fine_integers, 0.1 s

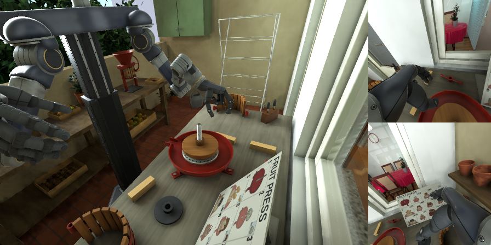R 503 -291 424, 28 73 -62, 94 -35 1, 96, tips 15 -12 123, 21 106 124, 4 106 125, -13 107 122, -28 104 102. L 528 189 229, 37 -22 -90, -66 -74 -9, 49, tips 16 -15 124, 24 -78 125, 6 -78 125, -10 -40 66, -21 -39 59. Base. Camera 841 -332 563, -60 60 -53, 74 66 -8
50283,-29108,42406,-20155,-14111,-9794,9600,1493,-1203,12307,2112,10563,12425,394,10632,12533,-1256,10667,12163,-2815,10435,10223,52811,18879,22891,27862,-10950,6651,4878,1551,-1470,12418,2386,-7850,12540,637,-7848,12537,-1007,-4026,6575,-2129,-3941,5929,0,0,0

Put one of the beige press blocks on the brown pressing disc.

50300,-29108,42389,-20155,-14114,-9800,9600,1492,-1200,12307,2113,10562,12425,393,10631,12533,-1256,10666,12164,-2815,10434,10224,54750,21370,22789,28833,-8762,6712,4835,1541,-1494,12418,2388,-7900,12536,641,-7911,12537,-1012,-4017,6576,-2102,-3949,5894,2,-2,0
